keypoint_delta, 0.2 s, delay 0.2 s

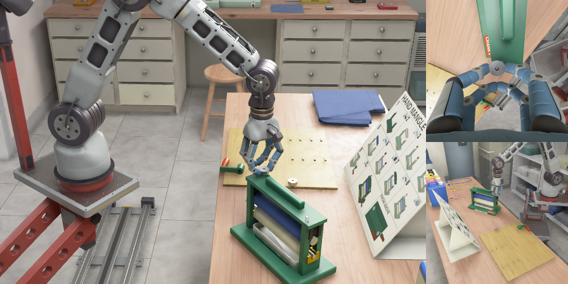R 118 751 1258, 1 100 0, -89 0 -47, 21, tips 18 -18 145, 18 19 145, -18 5 141, -18 -4 140. Base. Camera 947, -1 47 88, 100 1 0

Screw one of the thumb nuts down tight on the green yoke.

R503499501488500489512500510t501533482i499454470m500471480r500529480 B500500500
